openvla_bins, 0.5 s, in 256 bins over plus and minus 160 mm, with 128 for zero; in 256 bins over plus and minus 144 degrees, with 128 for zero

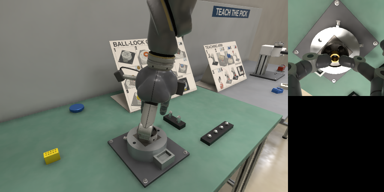R 11 89 434, -14 89 44, 21 -41 89, 13, tips 0 -21 158, 30 95 176, 0 15 160, -30 108 170. Base. Camera 337, 1 -91 -43

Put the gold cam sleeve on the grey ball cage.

128 130 129 128 128 128 0 128 128 128 128 128 128 128 129 129 128 128 128 128 128 128
